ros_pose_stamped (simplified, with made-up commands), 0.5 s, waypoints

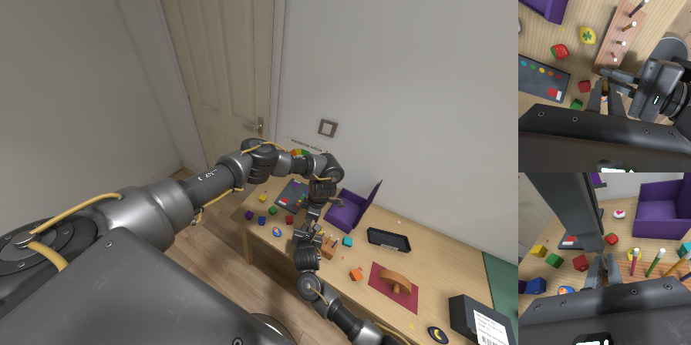R 560 27 107, 85 16 -50, 18 -98 0, 11. L 563 28 170, 0 0 -100, -100 -9 0, 12. Base. Camera 123 38 827, 63 33 -70, 47 -88 0
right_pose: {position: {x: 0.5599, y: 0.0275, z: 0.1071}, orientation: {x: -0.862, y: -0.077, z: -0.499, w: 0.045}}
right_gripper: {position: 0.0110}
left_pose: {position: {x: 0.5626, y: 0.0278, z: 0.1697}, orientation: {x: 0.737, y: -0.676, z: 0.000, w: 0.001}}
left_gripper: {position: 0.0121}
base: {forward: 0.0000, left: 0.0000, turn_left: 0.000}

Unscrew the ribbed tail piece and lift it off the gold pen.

right_pose: {position: {x: 0.5598, y: 0.0274, z: 0.1066}, orientation: {x: -0.863, y: -0.077, z: -0.498, w: 0.045}}
right_gripper: {position: 0.0060}
left_pose: {position: {x: 0.5630, y: 0.0281, z: 0.1714}, orientation: {x: 0.984, y: -0.178, z: 0.001, w: 0.000}}
left_gripper: {position: 0.0071}
